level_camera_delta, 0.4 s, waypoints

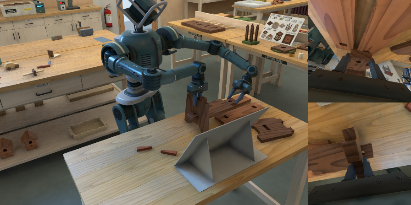R 207 717 1318, -1 100 -1, -86 -1 -52, 20. L 447 783 1460, -59 73 -34, 51 1 -86, 56. Base. Camera 1726, -2 47 88, 100 4 0

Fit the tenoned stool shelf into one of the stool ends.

R500500500500500499480 L492498495500501501494 B500500500
